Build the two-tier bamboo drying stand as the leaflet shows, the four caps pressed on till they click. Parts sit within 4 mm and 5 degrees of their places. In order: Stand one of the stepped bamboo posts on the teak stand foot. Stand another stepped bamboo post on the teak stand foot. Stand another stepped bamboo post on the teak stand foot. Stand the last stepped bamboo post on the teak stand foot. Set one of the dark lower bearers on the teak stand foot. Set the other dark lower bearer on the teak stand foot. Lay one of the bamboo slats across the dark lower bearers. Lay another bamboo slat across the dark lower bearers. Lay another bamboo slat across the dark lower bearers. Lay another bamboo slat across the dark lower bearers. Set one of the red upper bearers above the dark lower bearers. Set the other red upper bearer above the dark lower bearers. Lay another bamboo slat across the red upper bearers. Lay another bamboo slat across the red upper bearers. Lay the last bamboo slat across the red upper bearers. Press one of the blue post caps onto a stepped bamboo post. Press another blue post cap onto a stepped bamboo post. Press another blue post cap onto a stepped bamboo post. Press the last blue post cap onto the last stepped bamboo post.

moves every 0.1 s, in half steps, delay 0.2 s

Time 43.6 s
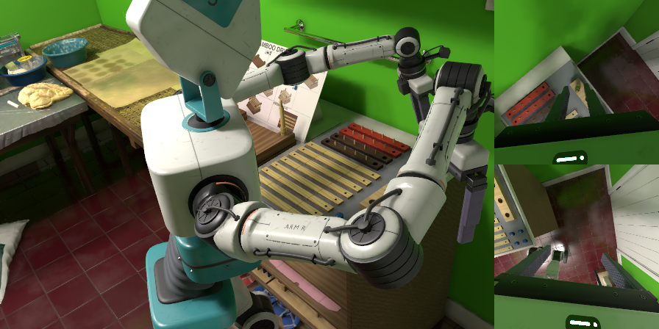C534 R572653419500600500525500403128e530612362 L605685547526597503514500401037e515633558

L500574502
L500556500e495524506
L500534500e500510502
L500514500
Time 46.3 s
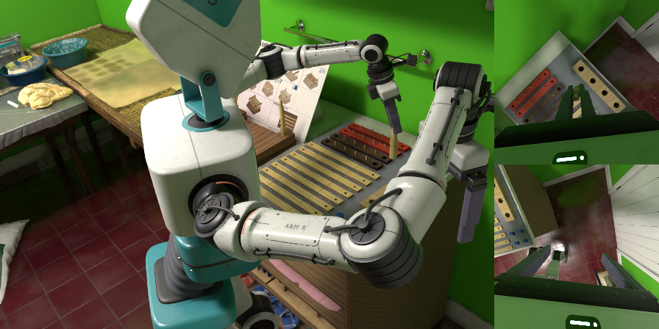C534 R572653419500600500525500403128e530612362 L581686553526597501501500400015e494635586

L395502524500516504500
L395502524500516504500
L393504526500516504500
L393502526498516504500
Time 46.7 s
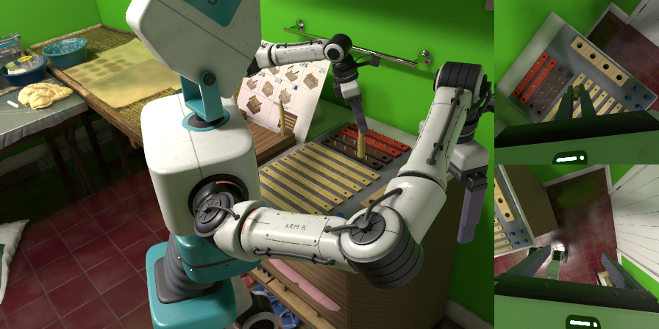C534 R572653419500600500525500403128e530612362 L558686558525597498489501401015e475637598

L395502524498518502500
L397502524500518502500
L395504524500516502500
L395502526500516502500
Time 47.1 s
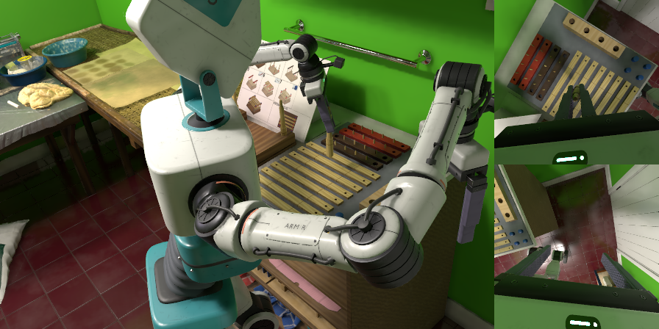C534 R572653419500600500525500403128e530612362 L535687564525597495476501403015e451638604

L395502526498516502500
L395502524498516502500
Re500502500 L397502524500516502500e379498466
L397502526500516502500e382508456
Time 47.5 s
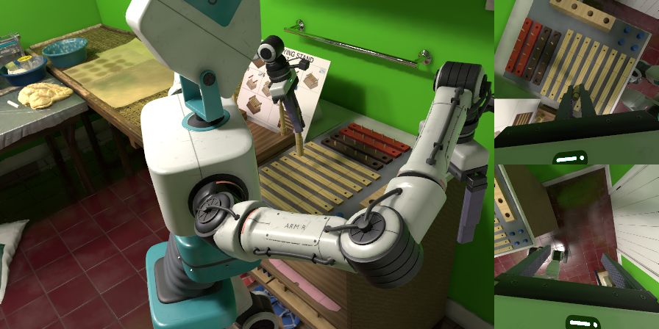C534 R572653419500600500525500403128e530612362 L512687569524597491465500406015e423636601

L395502526500516502500e383508442
L395504526500516500500
L399508524500516500500
L407512521500516500500
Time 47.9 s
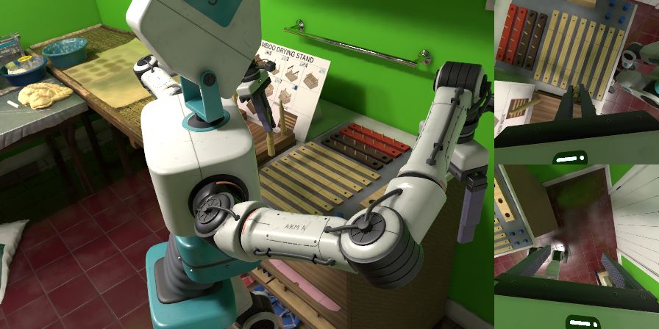C534 R572653419500600500525500403128e530612362 L489687575522597489454500411015e397637588

L420514518500514502500e434514431
L442514514500508502500e461514452
L467512509500504502500
L485506505
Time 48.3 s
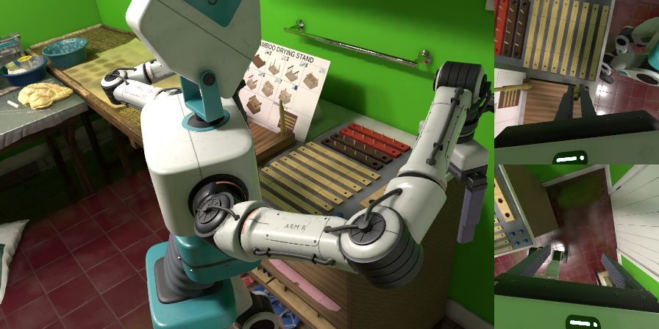C534 R572653419500600500525500403128e530612362 L470690579522597486445500417015e382640573

L496502502500502500500
hold
hold
hold
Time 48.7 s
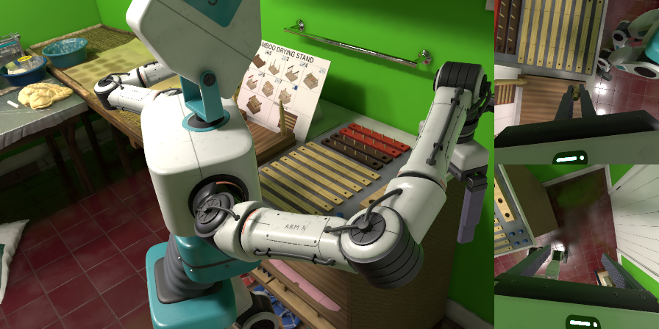C534 R572653419500600500524500403128e530612362 L466691580521597485443500418015e381640571

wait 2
L500508502
L498516504
L498522502
L500526500502498500500
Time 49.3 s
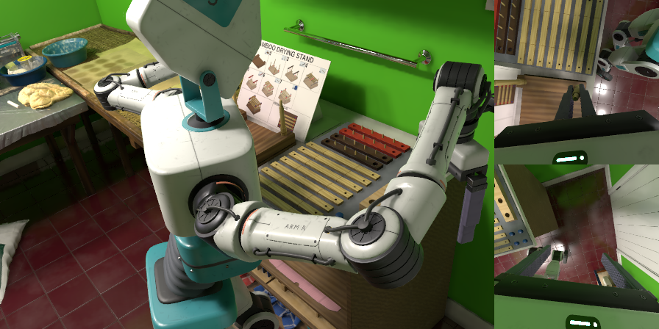C534 R572653419500600500525500403128e530612362 L466693580521597485443500418015e380640571

L500536500
L500542500
L500534500e496506496
L500522500e498508498
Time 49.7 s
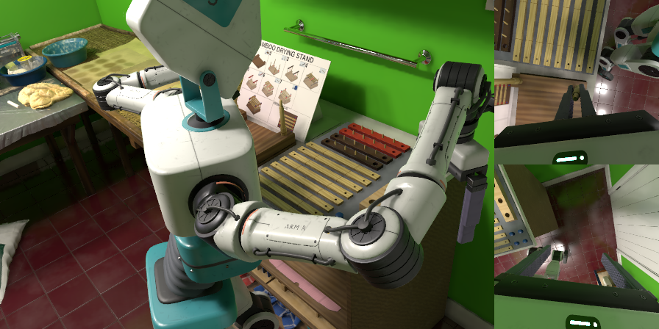C534 R572653419500600500525500403128e530612362 L466701580521597486444500417015e380640570

L500510500
L500506500
hold
hold
L500506500500500500525
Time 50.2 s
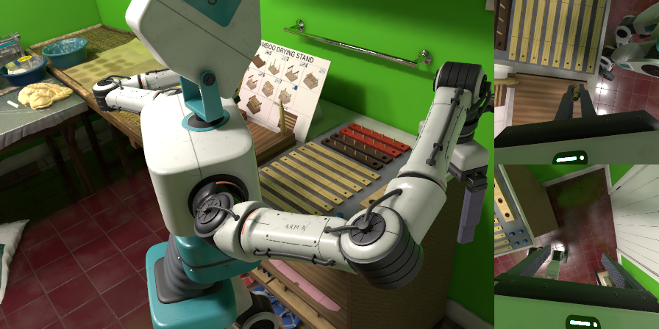C534 R572654419500600500525500403128e530612362 L466703580521597486444501417015e380641570

hold
hold
hold
hold
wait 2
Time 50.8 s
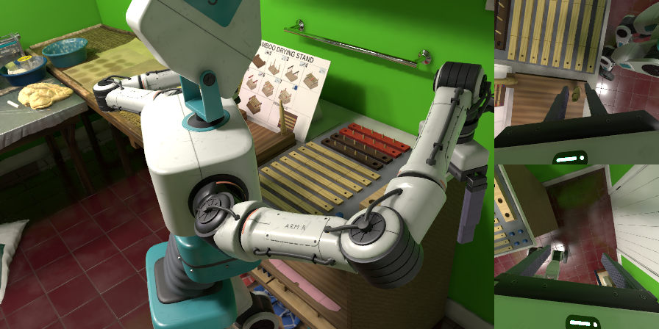C534 R572653419500600500524500403128e530612362 L466704580521597486444500417040e380641570

hold
L500486500
L500472500
L502462498
L509454493
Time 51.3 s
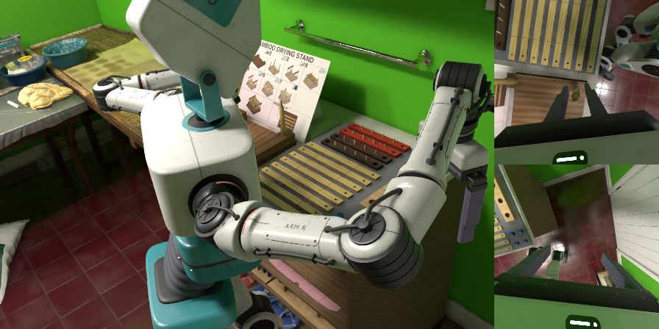C534 R572653419500600500525500403128e530612362 L466702580521597486444501417040e379640570

L524452484498498502500e519496530
L540456480498494504500e535494550
L556468483497486506500e554490566
L567484489495480508527
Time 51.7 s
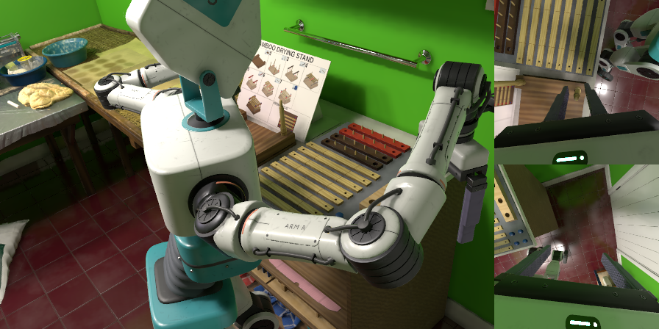C534 R572653419500600500525500403128e530612362 L470692578521597486445500417040e384639576

L579504498495474512500
L586520507495468514500
L590528509497464514500
L589530511499464512500
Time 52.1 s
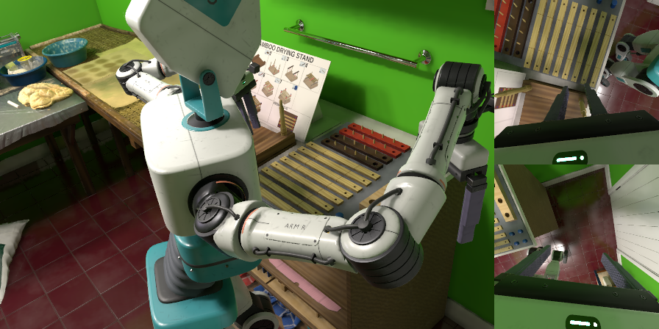C534 R572653419500600500524500403128e530612362 L485690577516598486460494409040e404635593

L589532513499464512500
L587534515499462512500
L587534515499462512500
L587532513501464512500
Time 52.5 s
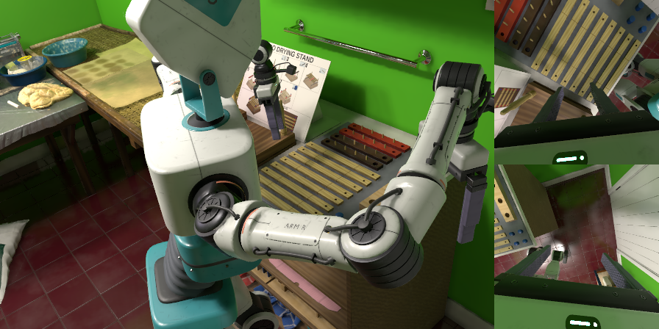C534 R572653419500600500525500403128e530612362 L505697579508599487487489401067e429637603

L587532513501464512500
L587532515503464512500
L587534517503464512500e600512488
L587534517503464512500e598510480
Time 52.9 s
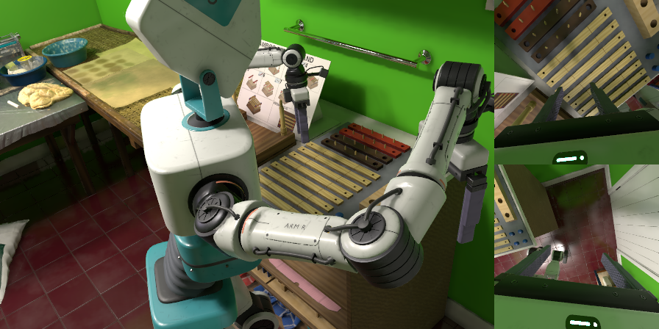C534 R572653419500600500525500403128e530612362 L525704581501599488516488402067e453642603

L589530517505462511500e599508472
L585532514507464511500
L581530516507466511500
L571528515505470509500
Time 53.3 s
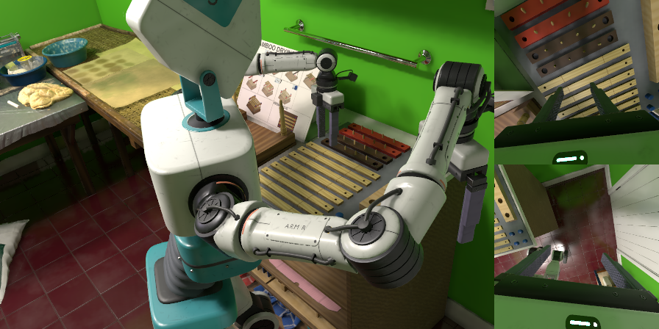C534 R572653419500600500525500403128e530612362 L544711584494599489544493410067e476644597

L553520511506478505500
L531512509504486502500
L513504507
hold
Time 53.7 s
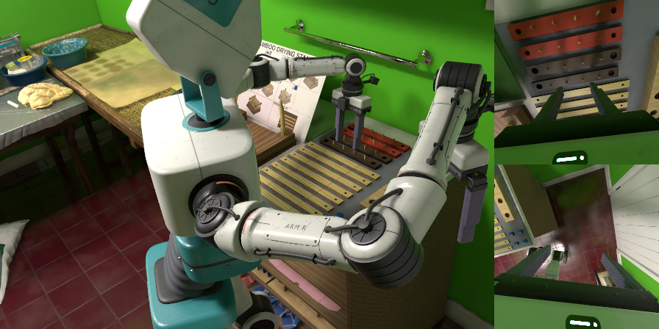C534 R572653419500600500525500403128e530612362 L557717585489599491561499420067e491646588

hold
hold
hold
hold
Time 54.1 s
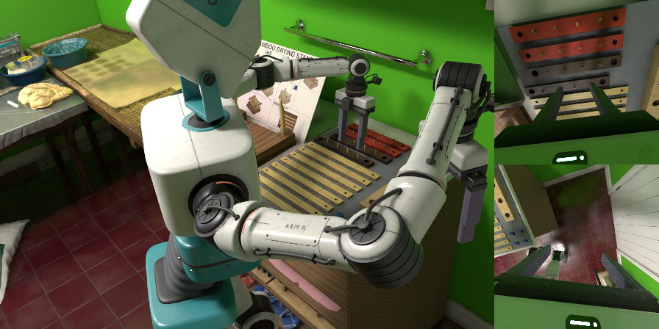C534 R572653419500600500525500403128e530612362 L558717586489599491562500421067e491646588

hold
L489496509
L478494518
L474498523
L474504520
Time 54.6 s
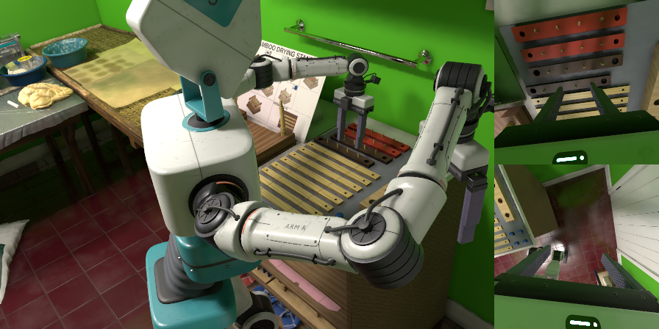C534 R572653419500600500525500403128e530612362 L556716588489599491562500421067e488646590

L485506511
hold
L500500500
hold
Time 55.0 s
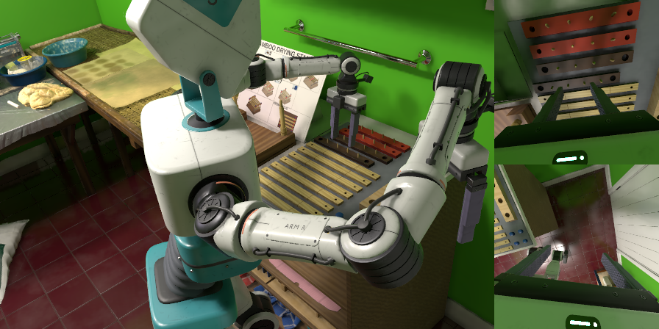C534 R572653419500600500524500403128e530612362 L553717591489599491562500421067e485646592

hold
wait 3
L498514500
L498526500502500500500
L498532500
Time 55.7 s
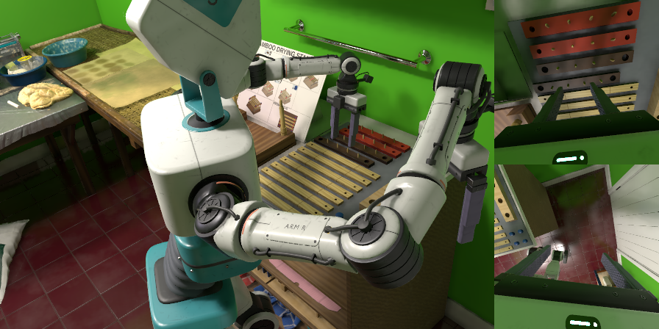C534 R572653419500600500525500403128e530612362 L553718591489599491562500421067e485646592

L500528500
L500518500
L500506500
hold
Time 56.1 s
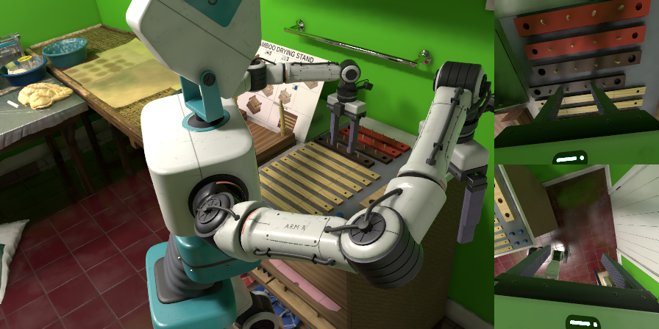C534 R572653419500600500525500403128e530612362 L552724591489599492562500421067e485649591

L500500500500500500460
L500500500500500500460
L500500500500500500460
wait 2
L500500500500500500460
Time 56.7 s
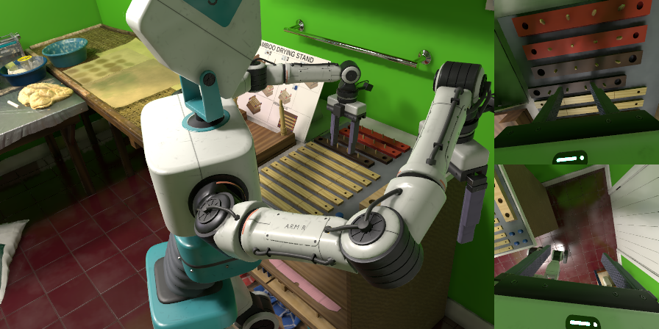C534 R572653419500600500525500403128e530612362 L552724591489599492562500421051e485649591

L500500500500500500490
L500500500500500500490
L500500500500500500490
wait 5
L500486500
L500470500
L498450500e497476506
L494432497500504500500e489466509
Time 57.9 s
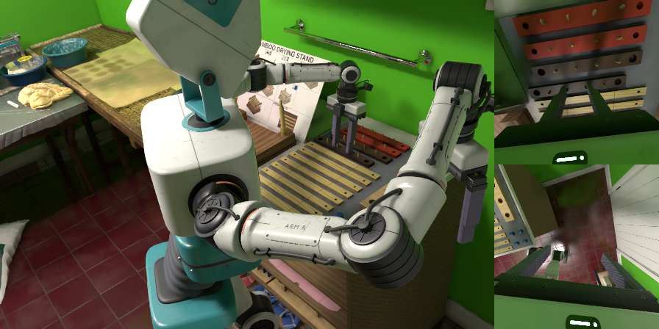C534 R572653419500600500525500403128e530612362 L552722591489599492562500421051e485648592

L480422494500508498500
L465422492500514496500
L449426507501522494500
L437432526501528494500
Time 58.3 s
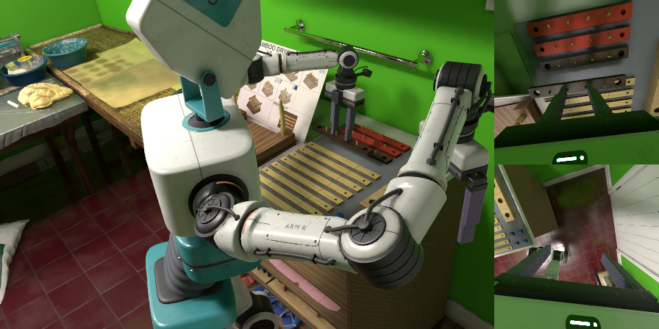C534 R572654419500600500524500403128e530612362 L549707590490599493558500419051e479641596

L432438541501532494500
L428442553503534494500
L428446559503534494500
L428446559505534494500
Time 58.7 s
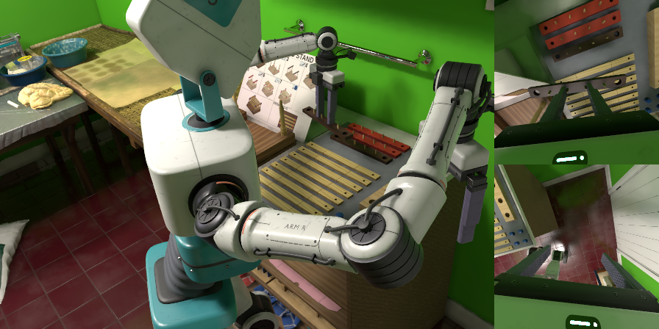C534 R572653419500600500525500403128e530612362 L536692596495600496539498408051e463637602

L426448559505534494500
L426452559505534494500
L422460557506534497500
L416470554506534499500
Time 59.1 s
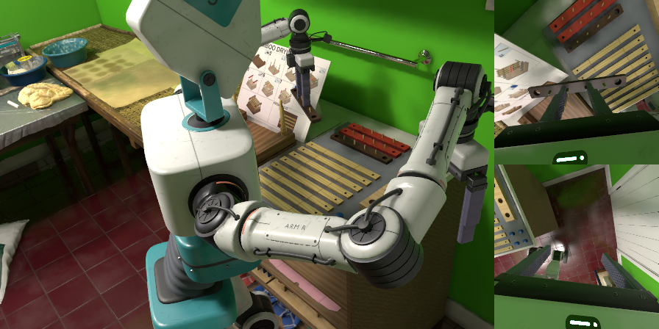C534 R572653419500600500525500403128e530612362 L519681610500600500513500401051e446635604

L410484551506534501500
L405496549506534503500
L403502547503534506500
L401504546503534508500
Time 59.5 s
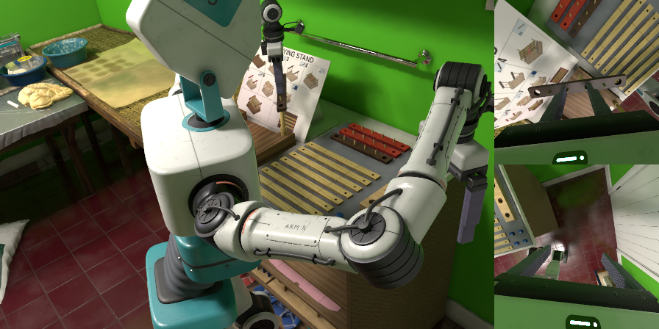C534 R572653419500600500525500403128e530612362 L500675621502600504487504401051e429636603

L401504546503534508500e438510482
L401502546503534506500e442512480
L401500546503534508500e444504478
Re500498498 L401500544503534508500e444490474
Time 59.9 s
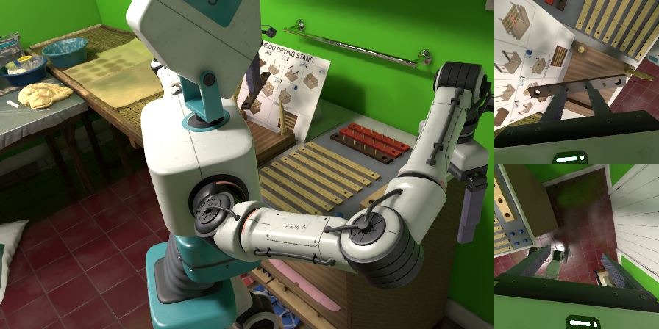C534 R572654419500600500524500403128e530613363 L479676632499600506462505408051e415638598

L399498546503534508500e447476471
L401496546503534510500e451462469
L409496543501532510500e459454470
L422498538501530508500e469454473
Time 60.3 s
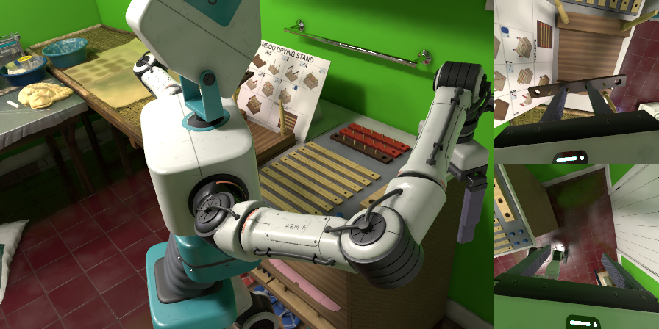C534 R572653419500600500525500403128e530613362 L456676642495599509439504421051e403633592

L447504529501522506500e480462480
L470508517502512504500e489482489
L487506509e496492496
L496502504
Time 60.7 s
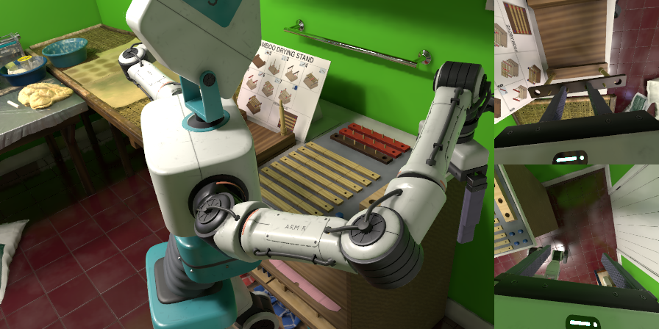C534 R572653419500600500525500403128e530612362 L442676649491599510425500434051e398625588

hold
hold
hold
hold
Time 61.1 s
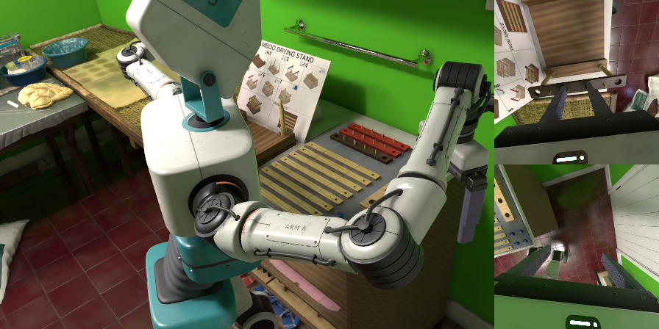C534 R572653419500600500525500403128e530613363 L441677650491599511424500435051e398625588

hold
L500510500
L500520500
L498526500
L500530500500500498500
L500532500
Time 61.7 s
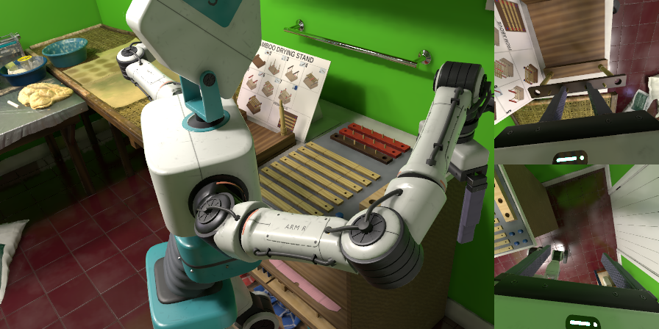C534 R572653419500600500525500403128e530613363 L440681650491599511424500435051e398625587

L500532500
L500528500
L500522498
L500512498
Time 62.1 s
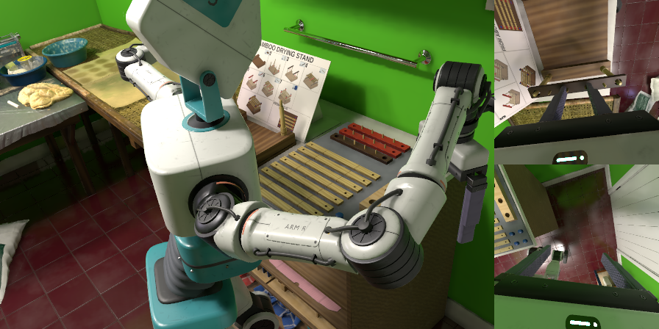C534 R572653419500600500525500403128e530613363 L440688650491599511424500435051e397626587

hold
hold
L500510500
L500522500
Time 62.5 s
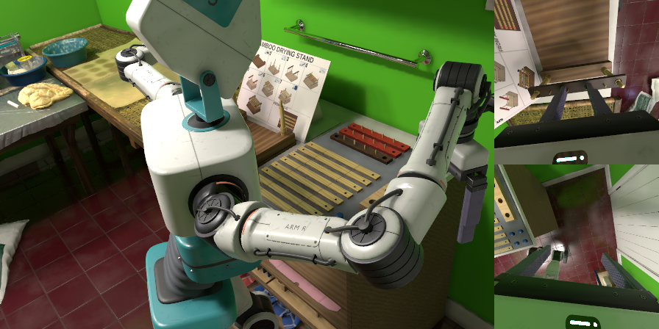C534 R572653419500600500525500403128e530613363 L440689650491599511424500435051e396626587

L500538500
L500552500
L500558500
L500554500
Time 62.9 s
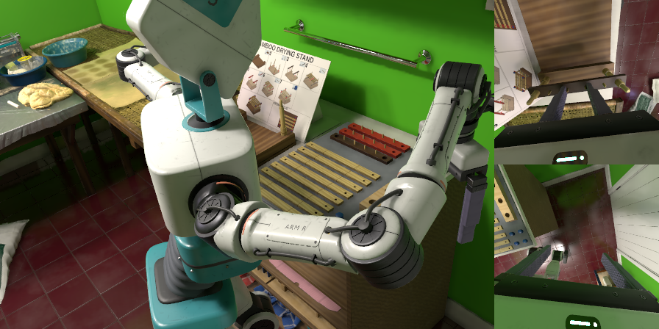C534 R572653419500600500525500403128e530613363 L440697650491599511424500435051e396627587

L500540500
L500524500
L500510500
hold
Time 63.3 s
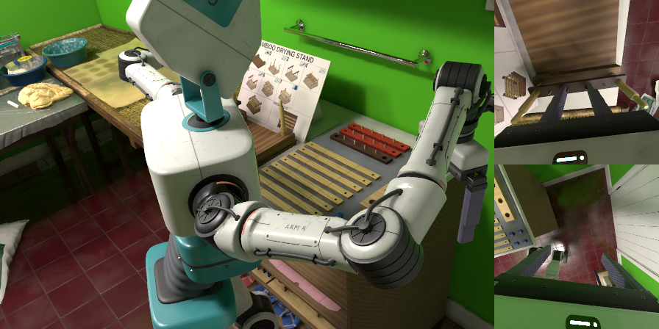C534 R572653419500600500525500403128e530613363 L440707650491599511424500435051e397628587

hold
L500502500500500500512
hold
hold
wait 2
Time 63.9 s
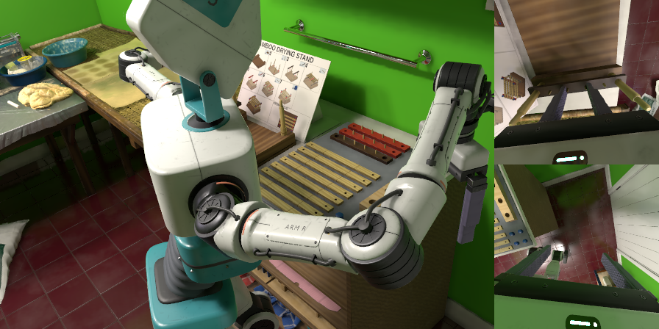C534 R572653419500600500525500403128e530613362 L441707650491599511424500435063e397628587

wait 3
L500488500
L500472500
L504458496e496502498
L511452493500496500500
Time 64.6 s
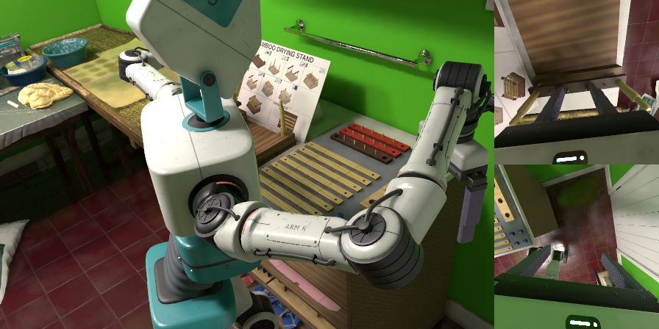C534 R572653419500600500525500403128e530613363 L441705650491599511424500435063e397627587

L532460483500488498500
L553472471500482496500
L574484459501476494500
L589492451501470492504
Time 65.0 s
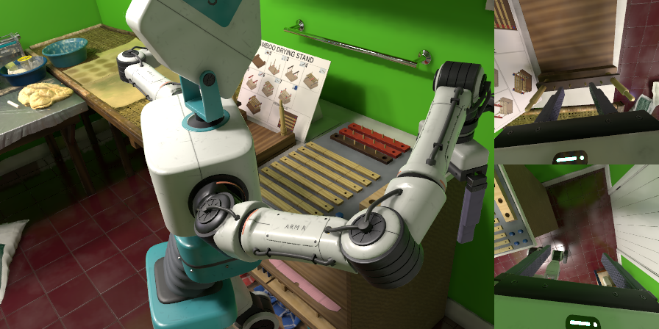C534 R572653419500600500525500403128e530612363 L446696647492599511428502430063e398627588

L596500447501468492500
L596504447501468492500
L596504447499468492500
L596504447499468492500
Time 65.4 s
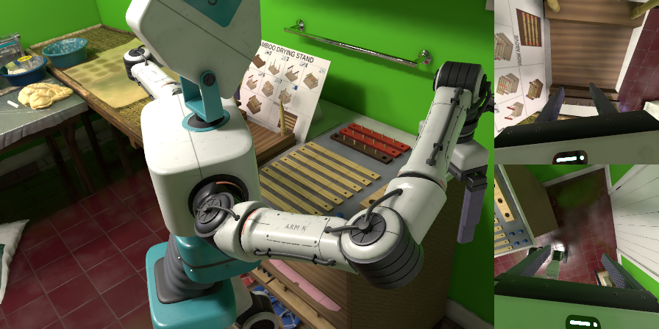C534 R572653419500600500524500403128e530612363 L465694636495599511446506416063e404629593

L596504447499468492500
L597504449499468492500
L597506451499468492500
L597510453499466492500
